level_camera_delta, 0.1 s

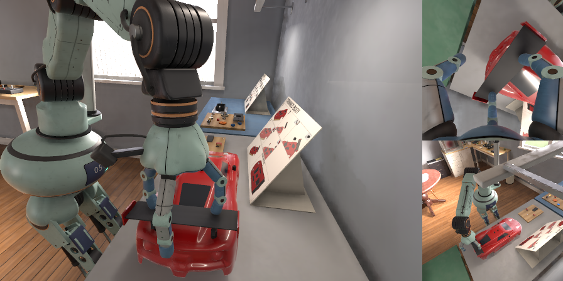R -40 237 262, 2 100 -6, 12 6 99, 104, tips 0 -60 147, 51 29 145, -53 30 146. Base. Camera 432, 2 38 92, 100 -4 0

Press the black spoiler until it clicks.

R501500499498500498501t500500500i501503503m503501501 B500500500
